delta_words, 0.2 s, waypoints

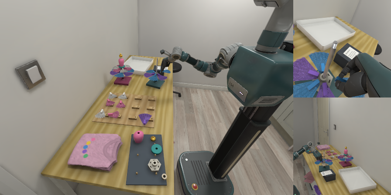R 141 490 1061, -30 95 0, -11 -3 99, 0, tips 17 37 124, 16 57 125, 6 45 63, -10 43 56, -22 42 51. Base. Camera 634, 1 60 80, 100 -2 0

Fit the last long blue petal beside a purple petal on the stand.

R left 4 down 9 away 2 tipaway 0 open 1t500507497i501494498m500500501r500500500l501499501 B500500500
